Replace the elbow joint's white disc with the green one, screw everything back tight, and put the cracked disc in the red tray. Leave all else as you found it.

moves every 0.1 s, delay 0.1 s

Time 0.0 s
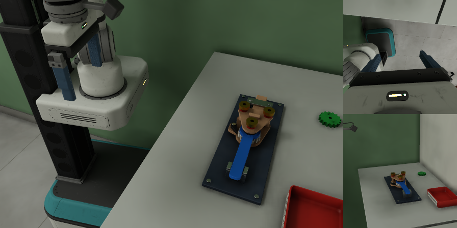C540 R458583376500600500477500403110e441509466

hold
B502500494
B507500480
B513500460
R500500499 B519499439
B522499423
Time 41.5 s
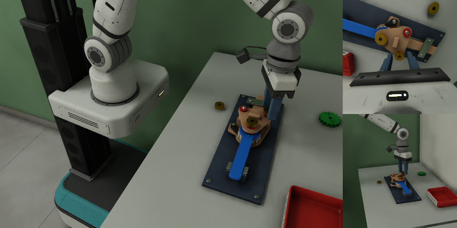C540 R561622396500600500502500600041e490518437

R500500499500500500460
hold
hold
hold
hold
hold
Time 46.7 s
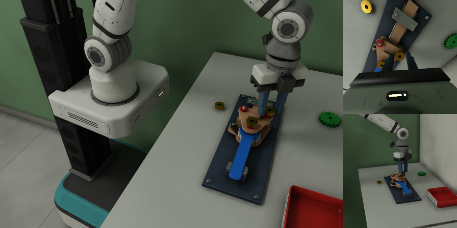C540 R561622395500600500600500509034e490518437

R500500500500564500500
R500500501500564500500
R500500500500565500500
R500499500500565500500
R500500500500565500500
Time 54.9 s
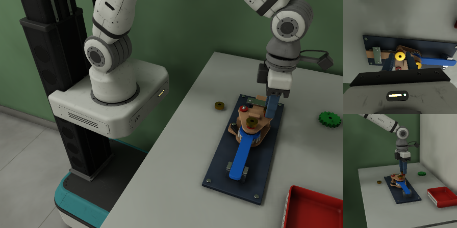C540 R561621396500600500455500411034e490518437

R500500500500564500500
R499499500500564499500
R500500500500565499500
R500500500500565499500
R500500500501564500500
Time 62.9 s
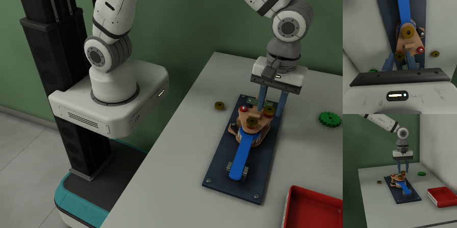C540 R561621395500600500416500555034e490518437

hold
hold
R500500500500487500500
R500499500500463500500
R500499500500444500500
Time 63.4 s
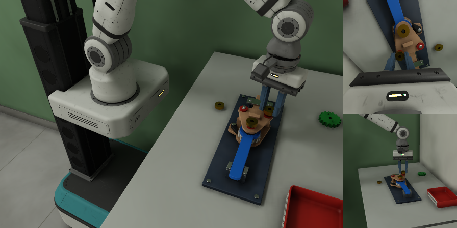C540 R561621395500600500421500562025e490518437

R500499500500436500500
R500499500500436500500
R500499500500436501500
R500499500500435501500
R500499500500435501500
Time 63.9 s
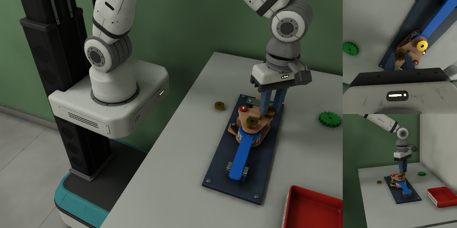C540 R561621395500600500407500463025e490518437

R500499500500435501500
R500499500499436500500
R500499500499436500500
R500499500499435500500
R500499500499435501500
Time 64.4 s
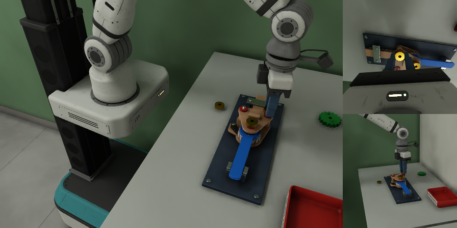C540 R561621395500600500504500400025e490518437

R500499500499435501500
R500499500499436500500
R500499500500436500500
R500499500500436500500
R500499500500435500500
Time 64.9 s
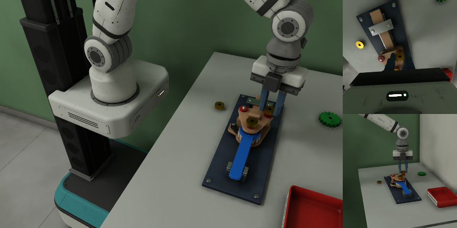C540 R561621395500600500586500450025e490518437

R500499500500435500500
R500499500500435500500
R500499500500442500500
R500499500500452500500
R500500500500468500500
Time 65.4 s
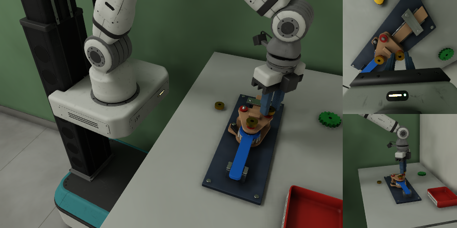C540 R561621395500600500580500560025e490518437

R500500500500485500500
hold
hold
R500500500499500500510
R500500500499500500509
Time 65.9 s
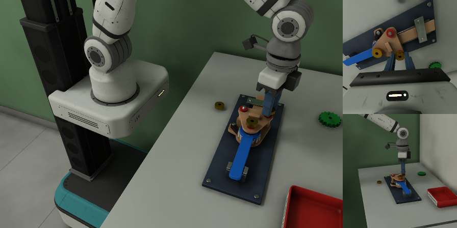C540 R561621395500600500566500575025e490518437

R500500500500500500500
hold
R500499500500504500500
R500499500500525500500
R500500500500548500500
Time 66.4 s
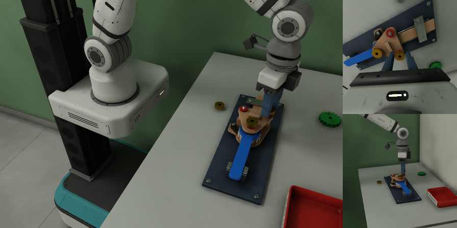C540 R561621395500600500569500572034e490518437

R500500500500561500500
R500500500500564500500
R500499500500564500500
R500500500500564500500
R500500500500564500500
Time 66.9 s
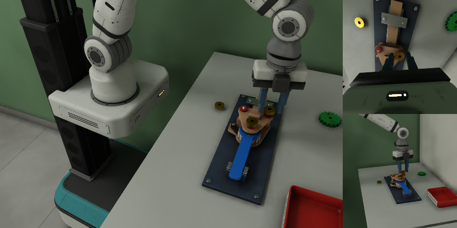C540 R561621395500600500594500465034e490518437

R499500500500565500500
R499500500500565500500
R500500500500565500500
R500500500500564499500
R500500500500564499500
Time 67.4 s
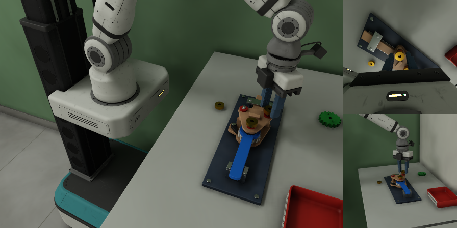C540 R561621395500600500510500400034e490518437

R500499500500564500500
R500499500500565500500
R500500500500565500500
R499500501500564500500
R500500500500564500500
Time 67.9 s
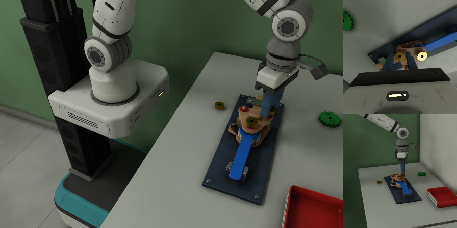C540 R561621395500600500421500439034e490518437

R500500500500564499500
R500499500500565499500
R500499500500563499500
R500500500500553500500
R500500500500540500466
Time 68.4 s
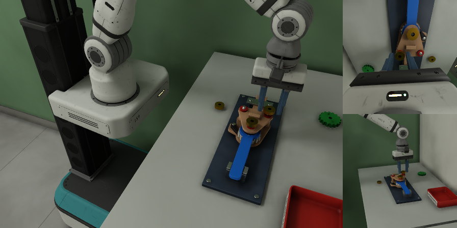C540 R561621395500600500409500542034e490518437

R500500500500523500500
hold
hold
R500500500500500500500
hold
R500500500500496500500
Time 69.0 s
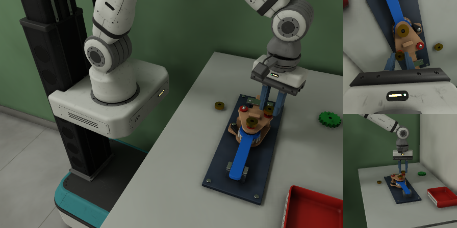C540 R561621395500600500425500566025e490518437

R500500500500475500500
R500500500500452500500
R500500500500439500500
R500500500500436500500
R500500500500435500500
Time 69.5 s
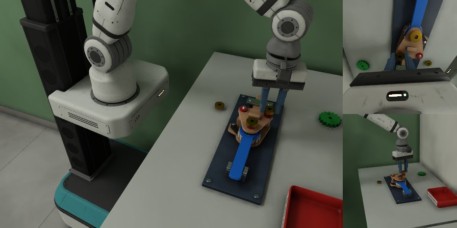C540 R561621395500600500400500507025e490518437

R500500500500435501500
R500500500500436501500
R500500500500436500500
R500500500500435500500
R500500500500435501500
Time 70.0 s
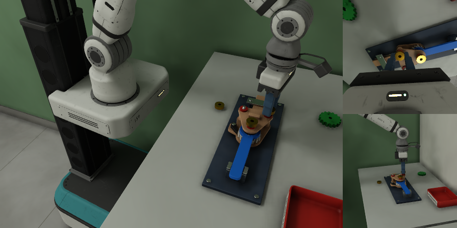C540 R561621395501600500450501413025e490518437

R500500500499436501500
R500499500499436500500
R500499500500435500500
R500498500500435500500
R500498500499435500500
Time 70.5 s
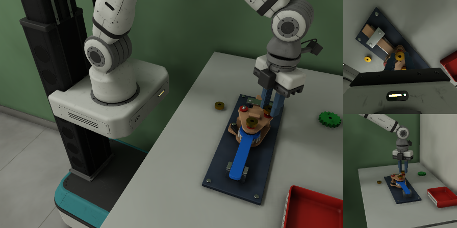C540 R561621395500600501556500417025e490518437

R500498500499436500500
R500497500500436500500
R500497500500437500500
R500496500500445500500
R500496500500457500500
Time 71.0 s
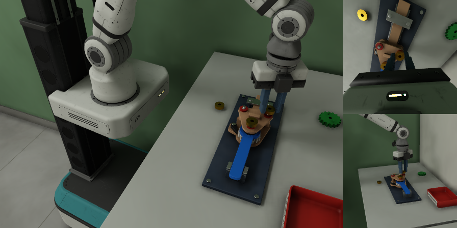C540 R561621395500600500599500513025e490518437

R500499501500475500500
hold
hold
R499500500500500500500
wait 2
R500496500500513500500
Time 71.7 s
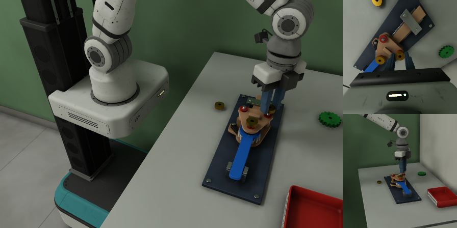C540 R561620396500600500591500542025e489518438

R501493499500528500500
R508493496500545500500
R516497492500556500500
R531502486500563500500
R539506481500564500500
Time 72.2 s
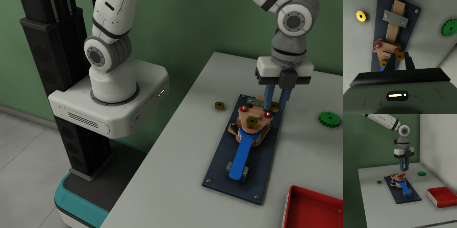C540 R564618394500600500599500488025e491519437

R536517482500564500500
R525528488500564499500
R513537495499565499500
R505540498500563499500
R501533500500553500500
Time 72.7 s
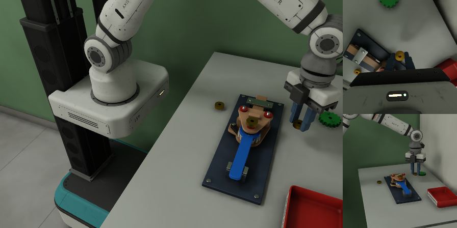C540 R579630387500600500522500402025e507530428

R499522500500540500500
R499510501500522500500
hold
hold
R500499500500500500500
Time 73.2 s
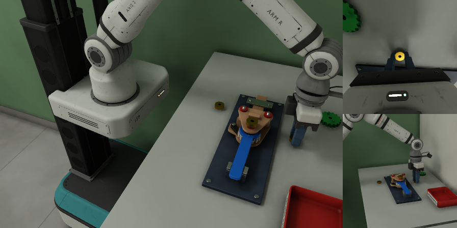C540 R578639387500600500475500403025e509532427

hold
hold
R500500500
R500501500
hold
hold
R500500500500500500516
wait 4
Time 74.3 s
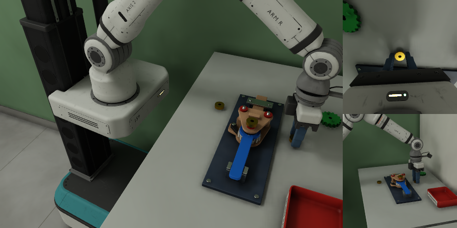C540 R579639387500600500475500403040e509532427

hold
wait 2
R499491500500512500500
R499480500500525500500
R500464500500541499500
R499455500500552499500
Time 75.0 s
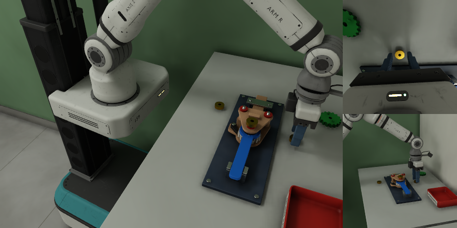C540 R578635387500600500460500408041e508531428

R492457500500558500500
R482467499500560500500
R467482498500560500500
R453493498500560500500
R445499498501560500500
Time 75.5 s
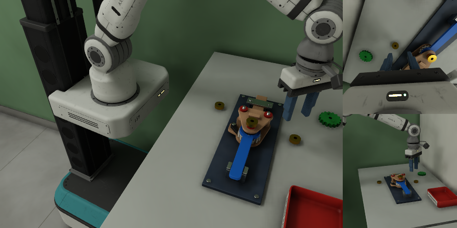C540 R572618387500600500402500481041e498523432

R446500498501560500500
R459500498500560500500
R474500500500560500500
R488503500500559500500
R496506500500557500500
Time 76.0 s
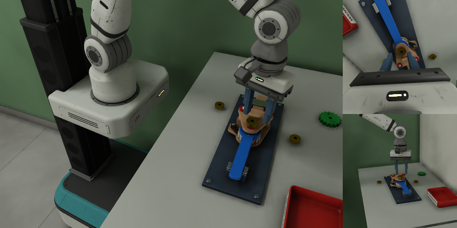C540 R550618386501600500434500575041e483516436

R500511500500548501500
R501513500500536500500
R500510500500520500500
hold
R500500500500501500500
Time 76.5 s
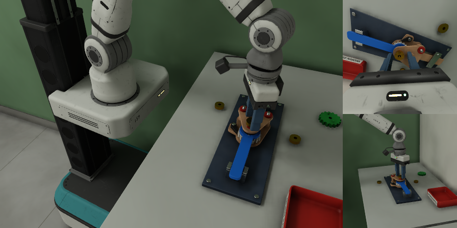C540 R548622386500600500502500600041e484517435

hold
hold
hold
R499500499500500500460
hold
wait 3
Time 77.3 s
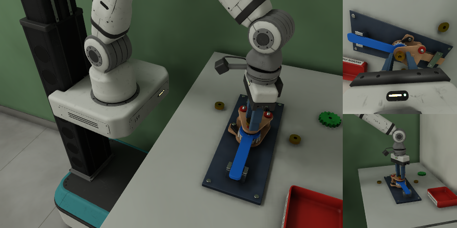C540 R548622386500600500502500600029e484517435

hold
hold
hold
R500499500500475500500
R500499500500450500500
R500499500500437500500
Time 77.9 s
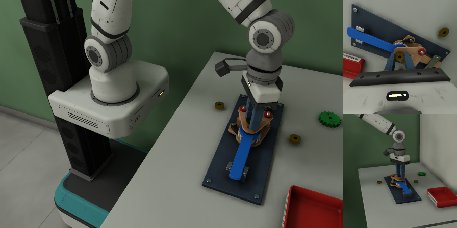C540 R548622386500600500471500596025e484517435

R500499500500436500500
R500499500500435501500
R500499500500435501500
R500499500500436501500
R500499500500436500500
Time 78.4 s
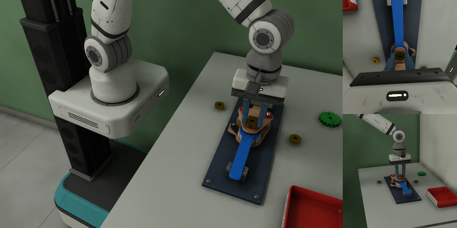C540 R548622386500600500404500527025e484517435

R500499500500435500500
R500499500500435501500
R500499500499436501500
R500499500499436500500
R500499500499435500500
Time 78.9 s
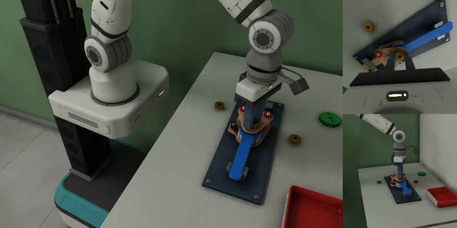C540 R548622386500600500442501418025e484517435

R500499500500435501500
R500499500499435501500
R500499500499436500500
R500499500500436500500
R500499500500436500500
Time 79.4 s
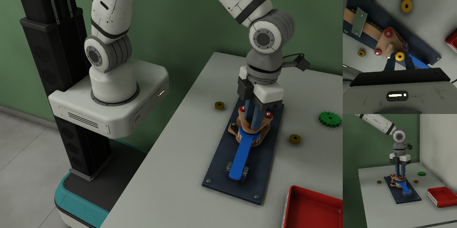C540 R548622386500600500538500407025e484517435

R500499500500435500500
R500499500500435500500
R500499500500435500500
R500499500500436500500
R500499500500436500500
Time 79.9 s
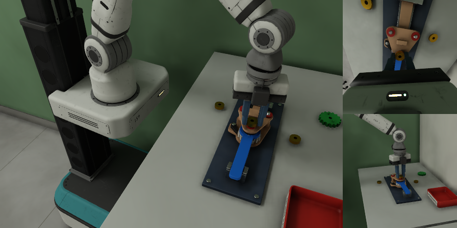C540 R548622386500600500600500505025e484517435

R500499500500439500500
R500499500500454500500
R500499500500473500500
R500499500500488500500
hold
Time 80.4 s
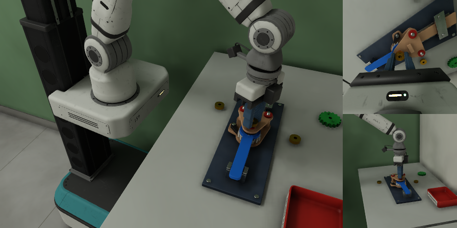C540 R548622386500600500575500566025e484517435

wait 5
R500498500
hold
hold
R500498500500500500510
R500498500500500500509
hold
hold
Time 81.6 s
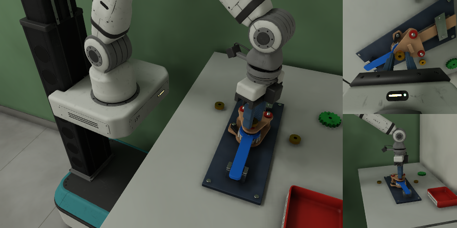C540 R548622386500600500574500567034e484516435

R500501500500514500500
R500501500500537500500
R500500500500556500500
R500500500500563500500
R499500500500564500500
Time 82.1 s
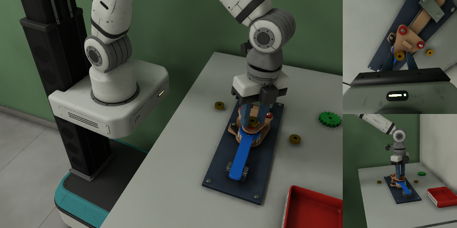C540 R548622386500600500598500519034e484517435

R499500501500564500500
R500499500500565500500
R500499500500565500500
R500500500500565500500
R500500500500564500500
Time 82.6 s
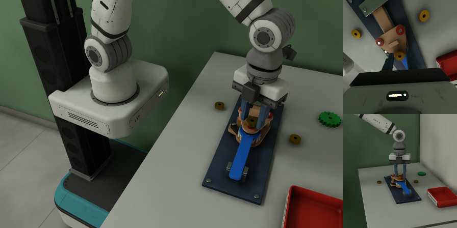C540 R548622386500600500551500414034e484516435

R500500500500564500500
R500500500500564500500
R500500500500565500500
R500500500500565500500
R500500500500564499500
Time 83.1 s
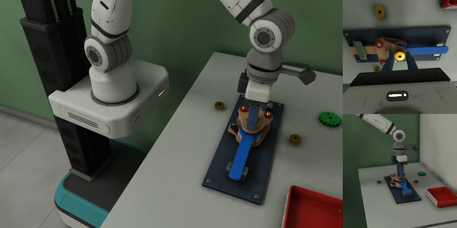C540 R548622386500600500445500417034e484517435

R500499500500564499500
R500499500500565500500
R500500500500565500500
R500500500500564500500
R499499501500564499500
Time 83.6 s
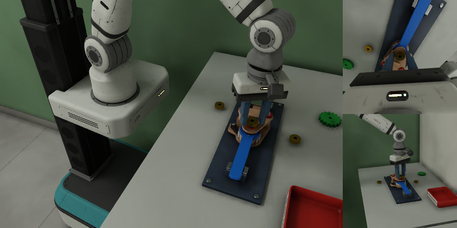C540 R548622386500600500400500502034e484517435

R500500500500564499500
R500500500500565500500
R500500500500565500500
R500500500500564500500
R500500500500555500500
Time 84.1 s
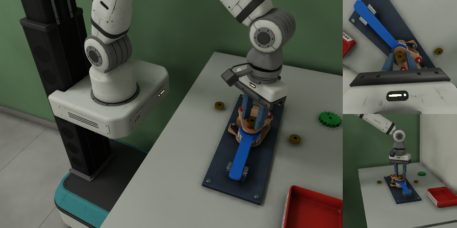C540 R548622386500600500468500595034e484516435

R500500500500539500500
R500499500500522500466
hold
R500500500
hold
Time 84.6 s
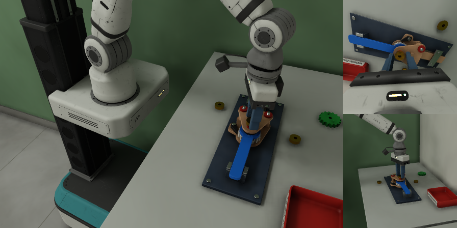C540 R548622386500600500506500600029e484517435

hold
hold
R500500500500487500500
R500500500500463500500
R500500500500444500500
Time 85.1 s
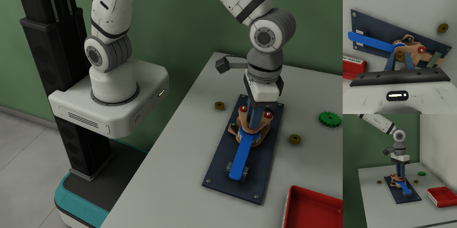C540 R548622386500600500494500600025e484517435

R500500500500437500500
R500500500500436500500
R500500500500435500500
R500500500500435500500
R500500500500435500500
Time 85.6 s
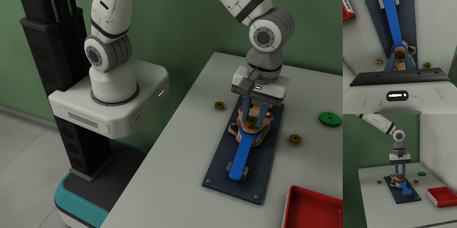C540 R548622386500600500405500530025e484516435

R500500500500436500500
R500500500500436500500
R500500500500435501500
R500500500500435501500
R500500500500435500500
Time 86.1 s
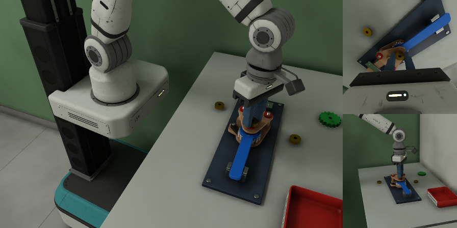C540 R548622386500600500424500435025e484516435

R500500500499436500500
R500500500499436500500
R500500500499436500500
R500500500499435501500
R500500500499435501500
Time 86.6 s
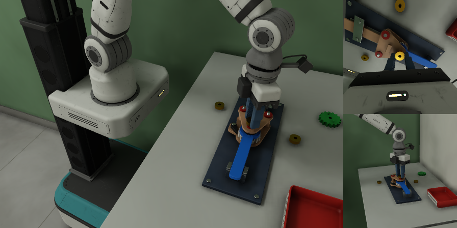C540 R548622386500600501535500406025e484516435

R500500500499435500500
R500500500500435500500
R500500500500436500500
R500500500500436500500
R500500501500436500500
